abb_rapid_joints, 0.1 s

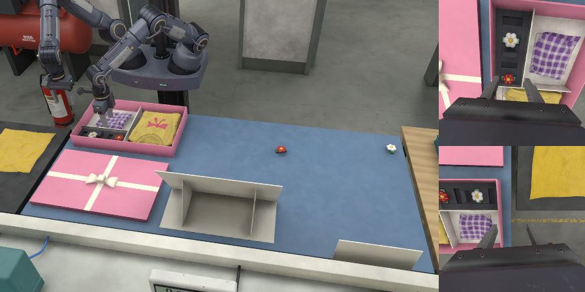R joints 28 29 26 99 -39 58 -168, 465 -301 170, 1 0 -100, 9 -100 0, 63. L joints -34 64 -1 69 -18 60 -46, 510 -95 128, 1 0 -100, -100 0 -1, 55. Torso joints 557. Base. Camera 1728 592 1213, -72 -12 -69, -16 99 0
T_ROB_R: MoveAbsJ [28.4,29.5,26.1,99.2,-39.1,58.0,-168.3], vmax, fine, tool0;
T_ROB_R: g_MoveTo 63.5;
T_ROB_L: MoveAbsJ [-33.9,63.6,-1.3,68.9,-18.3,59.7,-46.0], vmax, fine, tool0;
T_ROB_L: g_MoveTo 55.2;
Set_torso [557.3];
Set_base [0.0,0.0,0.0];

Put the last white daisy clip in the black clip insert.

T_ROB_R: MoveAbsJ [26.5,30.2,26.1,100.0,-39.7,57.6,-166.0], vmax, fine, tool0;
T_ROB_L: MoveAbsJ [-30.3,58.2,-1.9,77.1,-19.0,56.3,-48.2], vmax, fine, tool0;
T_ROB_L: g_MoveTo 59.2;
Set_base [-0.1,0.0,0.0];
